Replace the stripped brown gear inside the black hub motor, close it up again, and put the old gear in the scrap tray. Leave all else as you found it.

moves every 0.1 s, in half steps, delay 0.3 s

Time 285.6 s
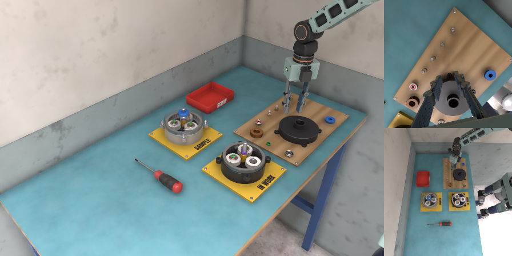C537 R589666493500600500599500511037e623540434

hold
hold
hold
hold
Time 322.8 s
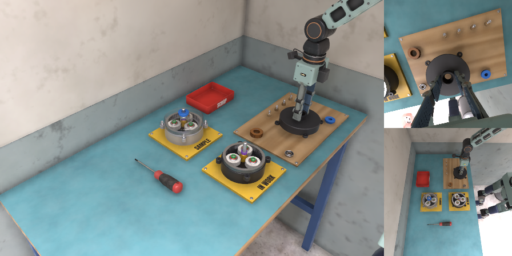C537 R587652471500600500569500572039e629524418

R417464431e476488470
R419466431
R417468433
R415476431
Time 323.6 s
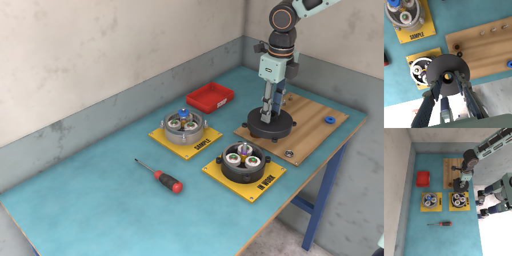C537 R552637442501600500569500573039e615519405

R468556474
R486556488
R496540498
R500520498
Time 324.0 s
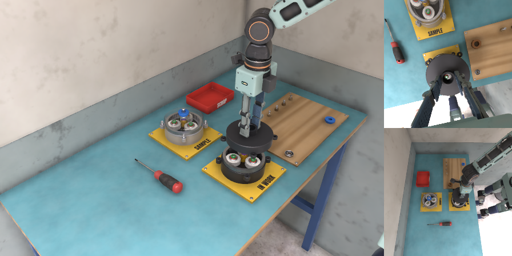C537 R538643431501600500569499573039e605523407

R502504500
hold
hold
hold
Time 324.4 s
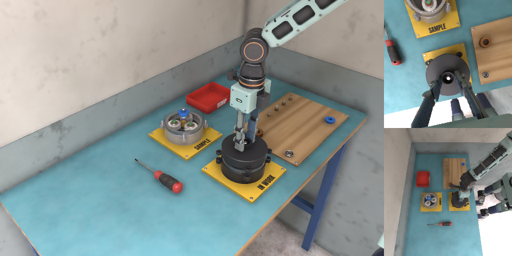C537 R537650430500600500569500573039e603525408

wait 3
R500500500500502500500
R500502500
R500502500e502502506
R502506500e502502508
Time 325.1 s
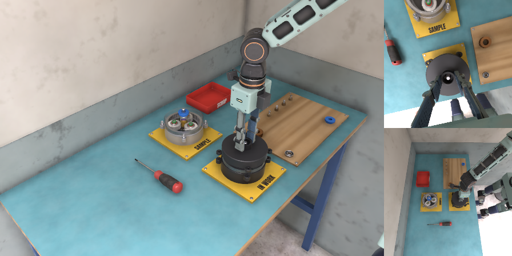C537 R537650430500600500569500572039e603525408

R502510500
R500512500
R500512500
R500512500
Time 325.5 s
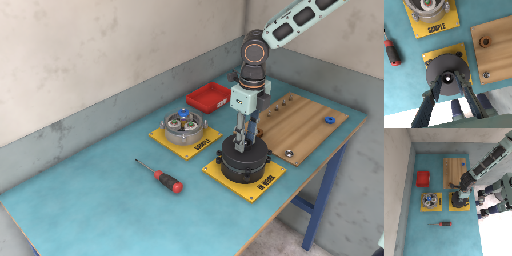C537 R538652430500600500569500572039e603526410

R500512500
R500508500
R500504500
hold
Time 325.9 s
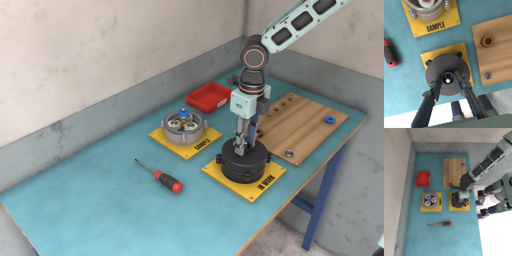C537 R537655430500600500569500572039e602527411

R500500500
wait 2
R500502500502502500515
hold
R500500500500500500500
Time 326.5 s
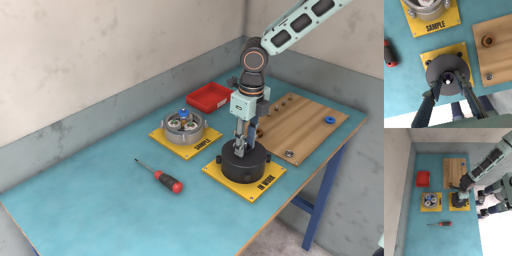C537 R537656430500600500569500572039e601528411

hold
hold
hold
R500490500
